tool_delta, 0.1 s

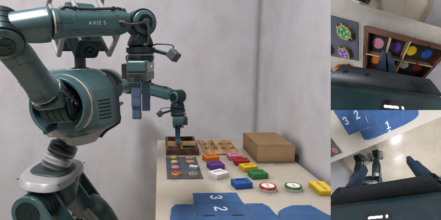R -59 133 823, 0 100 0, -12 0 -99, 110. L 54 396 1530, -1 100 0, -2 0 100, 3. Base. Camera 1246, 0 16 99, 100 1 0

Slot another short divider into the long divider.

R500500500 L500502500500500500497 B500500500
